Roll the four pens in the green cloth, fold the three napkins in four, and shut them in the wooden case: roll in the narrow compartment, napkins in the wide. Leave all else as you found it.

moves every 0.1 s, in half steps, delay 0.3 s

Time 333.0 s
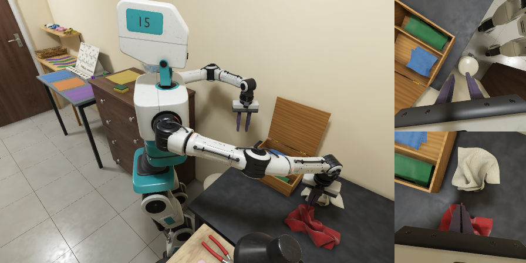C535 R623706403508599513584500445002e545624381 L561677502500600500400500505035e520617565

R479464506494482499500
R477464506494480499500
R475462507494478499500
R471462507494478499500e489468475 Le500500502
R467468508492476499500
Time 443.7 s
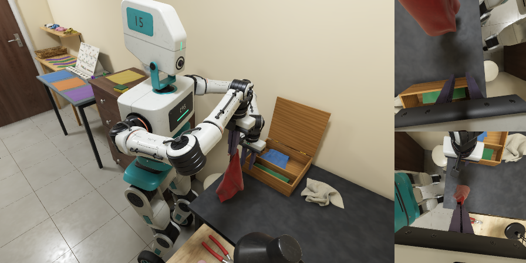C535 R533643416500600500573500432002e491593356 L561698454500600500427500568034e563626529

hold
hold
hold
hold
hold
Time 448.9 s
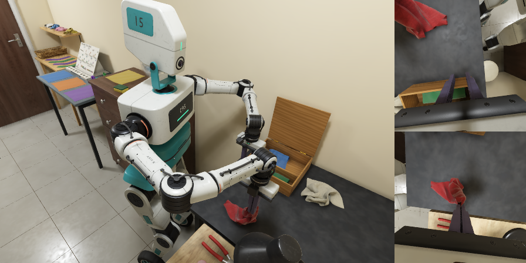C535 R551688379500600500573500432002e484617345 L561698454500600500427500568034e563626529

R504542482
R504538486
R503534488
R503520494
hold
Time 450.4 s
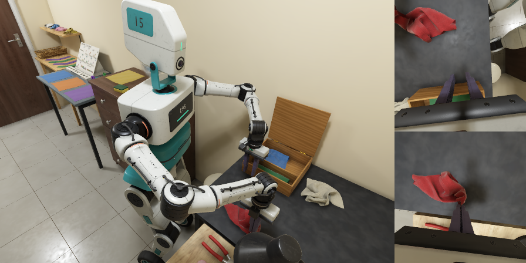C535 R553706372500600500573500432002e484625346 L562700442499600500426499568034e564627517

L509510422
L510508429
L507508440
L505506452498500498500
L503504472
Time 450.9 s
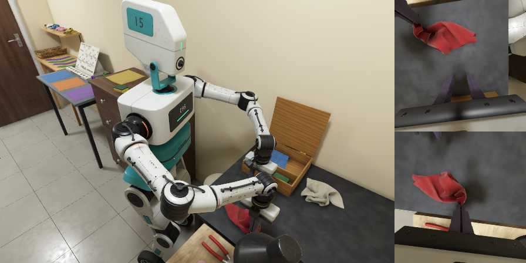C535 R553706372500600500573500432002e484625346 L565703420499600501426499568039e561628494

hold
hold
hold
R496486498 L502498502500500500504
R494472497 L502496504500500500507
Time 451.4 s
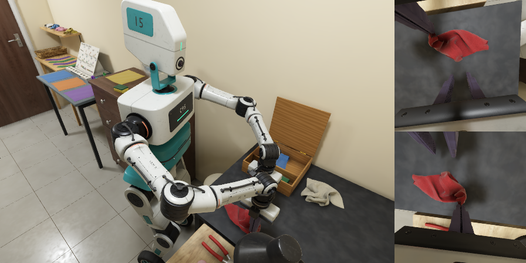C535 R553706372500600500573500432002e484625346 L566704410500600501426499568039e557629484

R492460497 L502494504
R490454497 L501494506500500500510
R488448497 L501492506
R488446497 L501492506500500500504
R488448497 L501492506
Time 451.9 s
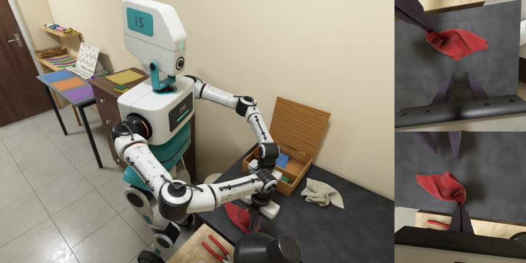C535 R552701371500600500573499432002e483622344 L567703411500600500426500568046e557629485

R490452497 L501494506
R490458497e492474495 L499494506e502500502
R492466497 L500494504e503494508
R496482500 L500498502
L502500500500500500503
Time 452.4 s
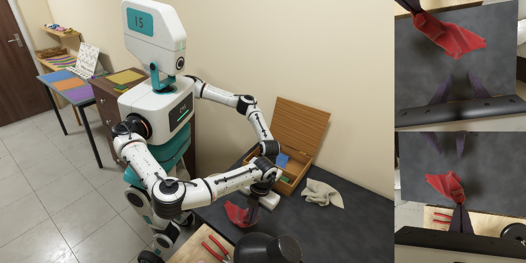C535 R549687370500600500573499432002e480617342 L567701412500600500426500568054e558628486

hold
hold
hold
hold
hold
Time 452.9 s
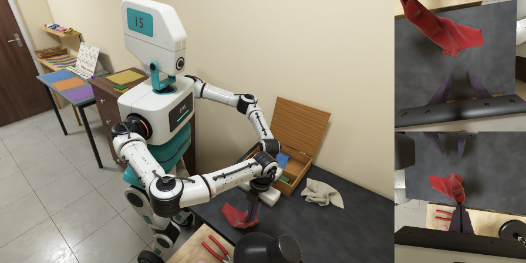C535 R548682370500600500573500432002e479614341 L567701413500600500426500568057e559627487

R494500503502500498500 L497502490500504500496
R487502505504500496500 L495502475500508500491
R483504506507500495500 L492504465500510500500
R483504508509500495500 L492506463500512500485
R483504510509500493500 L492510461500514500500
R481504512509500493500 L492514461500514500493
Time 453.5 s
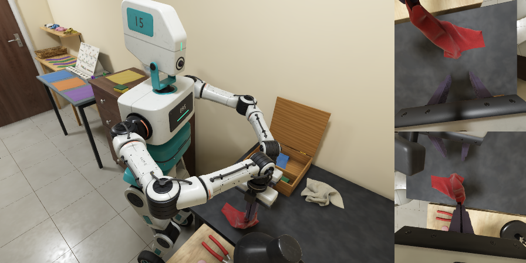C535 R546682371502600502573500432002e477614340 L566701409500600500429500570057e557627484

R481506512509500493500 L490516461498516498500
R483504512509500493500 L490518463498516498500
R483502510507500493500 L490522467500514500500
R485504510507500495500 L489526471500512500496
R487504509504498496500 L488528477498510500500
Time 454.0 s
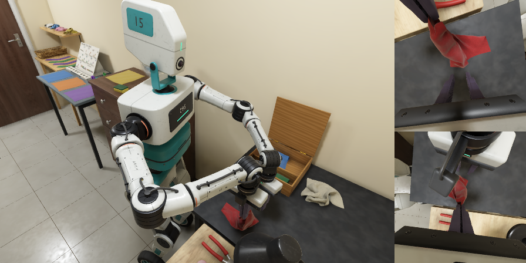C535 R541684373509599510573500432002e468617335 L564705399500600500440500580035e551629473

R491502509504498496500 L490530481498508500500
R491502507 L494528483500506500500
R494502503502500498500 L493524487500506498500
R498500502502500498500 L497514494
R500500502
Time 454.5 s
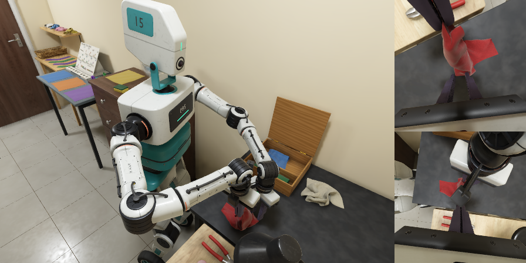C535 R538684376513598514574500432002e462618333 L561712392499600500448499585031e544632464

hold
hold
L496510504
L493522507
L495524508
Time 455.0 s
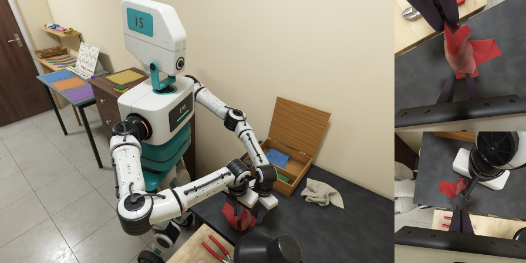C535 R537684376514598516574500432002e461619332 L561715391500600500449500586031e541634462

L500518504
L500510502500500500497
L500504500500500500496
L500502500500500500509
hold
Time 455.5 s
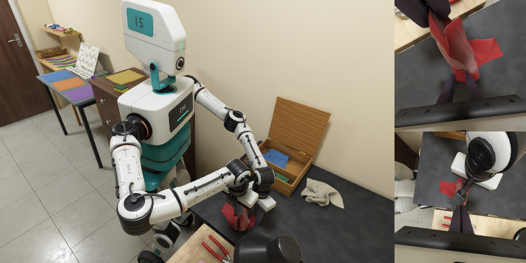C535 R537684376514598515574500432002e461619332 L560719392500600500449500586031e541636463

hold
hold
hold
hold
hold
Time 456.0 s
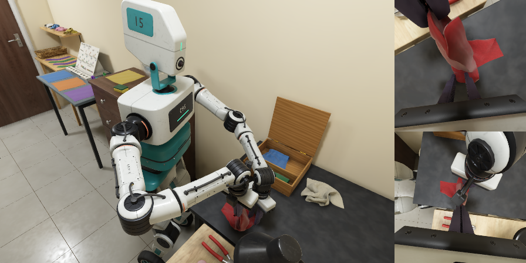C535 R537685376514598515574500432002e461619332 L560719392500600500449500586030e541636463

L502502500
L502504500
L500506500
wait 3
L500504500500500500496
L500506500
L500506500500500500496
hold
hold
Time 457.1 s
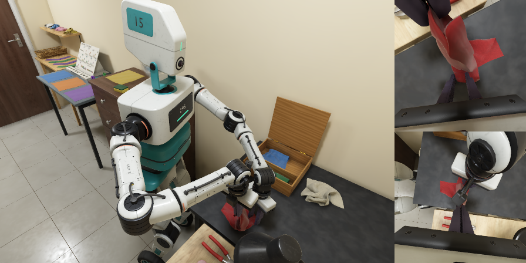C535 R537685376514598515574500432002e461619332 L560719392500600500449500586030e541637463

hold
L500506498500500498496
hold
hold
L502504500
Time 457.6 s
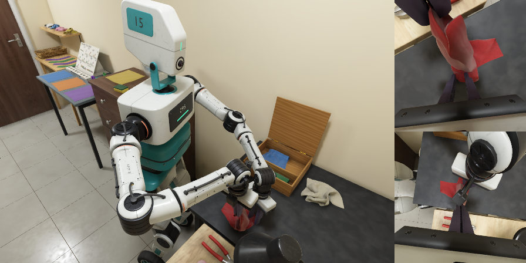C535 R537684376514598515574500432002e461619332 L560719392499600501449499586026e541637463

L502504500498500500496
hold
L500506498
hold
L502506500500500498496
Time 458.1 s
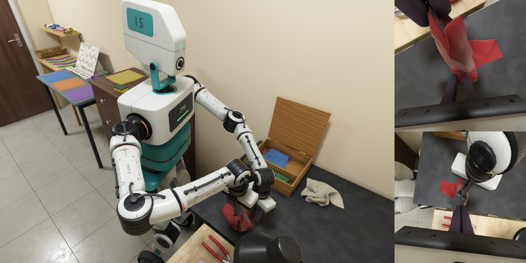C535 R537684376514598515574500432002e461619332 L560719392500600501449499586018e541637463

hold
hold
L502504498
L502504498498500500496
hold
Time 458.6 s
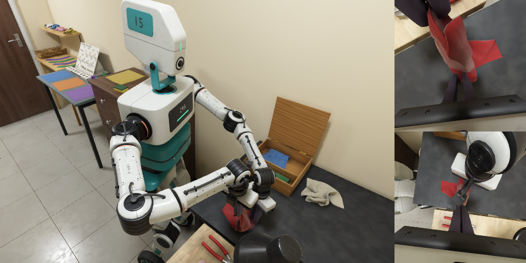C535 R537684376514598515574500432002e461619332 L560719392500600501449499586015e541637463

L500506500
hold
L500506500500500500497
hold
L500506500500500498503
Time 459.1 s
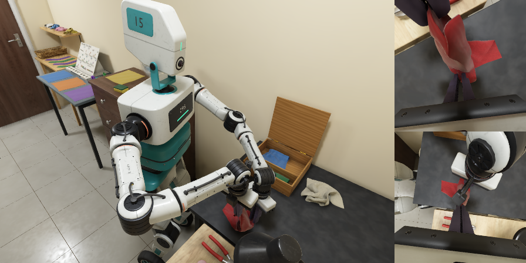C535 R537684376514598515574500432002e461619332 L560719392500600500449500586011e541637463

hold
L502506500500500500497
L502506500500500500497
L500506500
hold
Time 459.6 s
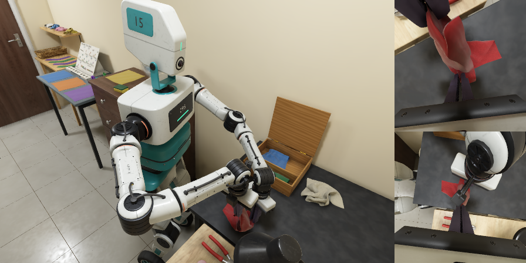C535 R537684376514598515574500432002e461619332 L560719392500600500449500586008e541637463

L500506500500500500505
hold
L500506500500500500495
hold
hold
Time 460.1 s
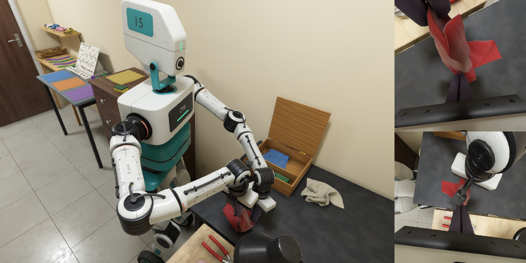C535 R537684376514598515574500432002e461619332 L560719392500600500449500586004e541637463

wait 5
R500498500 L500498500
R500494500498500500500 L500490502500498500500
R500492500498500502500 L502482502
R500490502 L504474502500498500500
R502488502498500502500e506486501 L502470504500496500500
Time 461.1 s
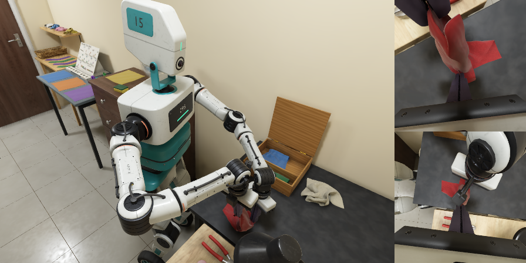C535 R537684376514598515574500432002e461619332 L560719392500600500449500586002e541637463

R500486502498500502500 L502466504500496500500
R500484502498500502500 L505462507500496500500
R500482502498500502500 L505458511500496500500
R497480508496500504500 L506450515500494500500
R495476511495500506500 L507444525502490500500
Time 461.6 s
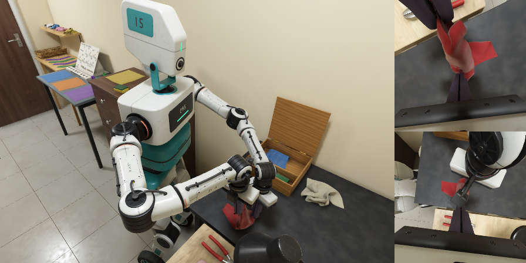C535 R537681377513598514573500432002e462616333 L560712393500600500447500585002e545634466

R492470517495500506500 L508438535502490500500e531466534
R490468521493500507500 L509434543500490502500e537464548
R489466525493500507500 L510432551500490502500e537468552
R487466529495500506500 L508432555502490502500e532468556
R485468530495498506500 L502434555502490500500
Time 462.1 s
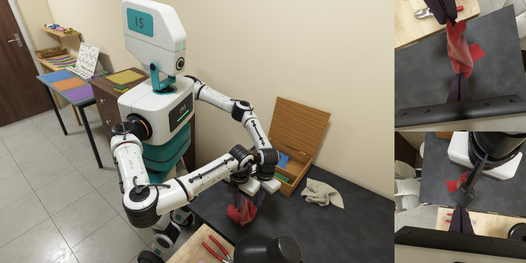C535 R536675379509599510573500432002e465613334 L562698398501600500441500581002e551627473

R483472530495498506500 L498436554502490500500
R485472529495500506500 L494442552502492500500
R485476529496500504500 L493446549502492502500
R483480528498500502500 L489452549502494502500
R481482528498500502500 L487454549500494500500
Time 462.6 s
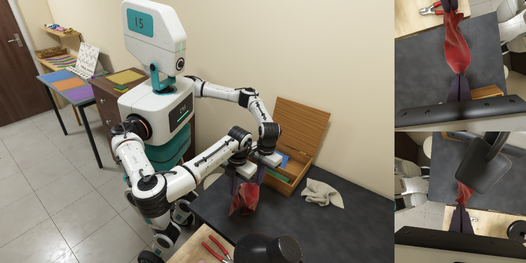C535 R532666387504600504574500432002e471607337 L563679413501600500434501575002e560618488

R481484528498500504500 L487458547500494500500
R483484528 L487462545e508472541
R483488526500500502500 L485466543502496502500e504458537
R483490524500500502500 L484470538
R484492520 L486476535502496500500
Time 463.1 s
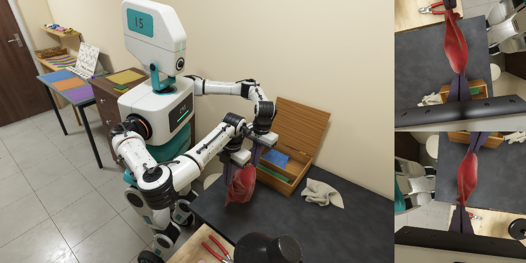C535 R527661394502600501573500432002e475604340 L560666426501600499429501571002e563613500

R488490517498500502500 L489478529500496500500
R491496509 L492488517
hold
L500500500
hold
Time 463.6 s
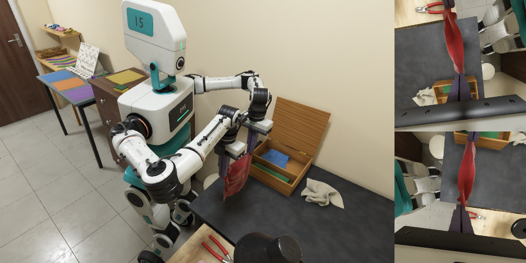C535 R523658401500600500573500432002e477601342 L556658436501600500427501568002e564607509

hold
hold
hold
hold
hold
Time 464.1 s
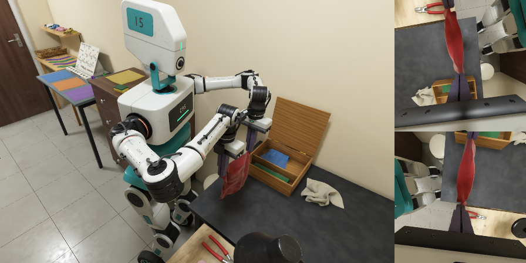C535 R522658401500600500573500432002e477601342 L556658437500600500427500568002e564607510

hold
hold
hold
hold
hold
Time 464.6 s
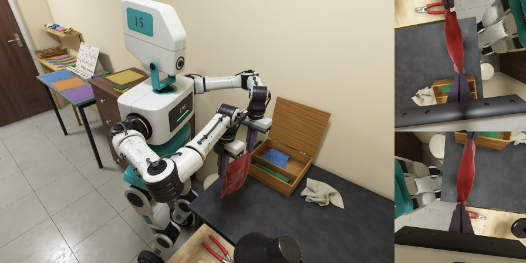C535 R522658401500600500573500432002e477601342 L556658437500600500427500568002e564607510

hold
hold
hold
hold
hold
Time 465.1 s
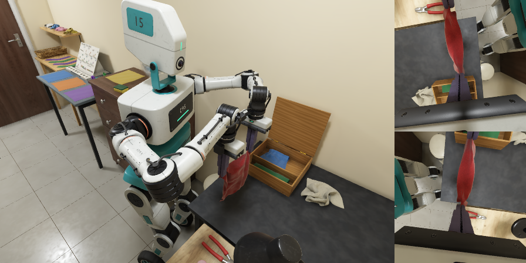C535 R522658401500600500573500432002e477601342 L556658437500600500427500568002e564607510

hold
hold
hold
hold
hold
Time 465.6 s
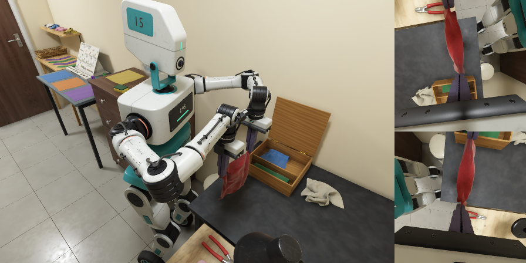C535 R522658401500600500573500432002e477601342 L556658437500600500427500568002e564607510

hold
hold
hold
hold
hold
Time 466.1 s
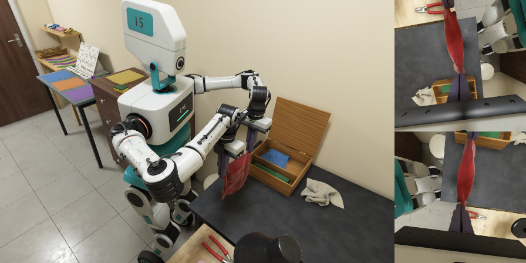C535 R522658401500600500573500432002e477601342 L556658437500600500427500568002e564607510

hold
R491500509 L493502509
R482502518 L486502521
R473502525 L478502532
R467504529 L476504538
R464504532 L472504539
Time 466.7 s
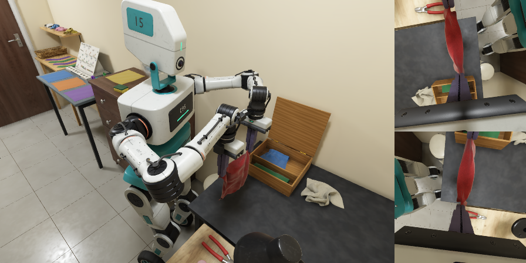C535 R522658401500600500573500432002e477601342 L555658438500600500427500568002e564607511

R462504534e506490505 L469504541502500502500
R462504532e505486507 L471504541
R467506529e507492507 L474504537
R471504525 L478504532
R478502520 L483502526
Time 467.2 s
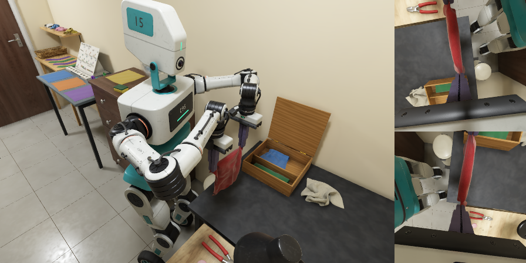C535 R513659409500600500573500432002e479599343 L548659447500600500427500568002e564608519

R487502511 L490502515502498500500
hold
hold
hold
L502500502
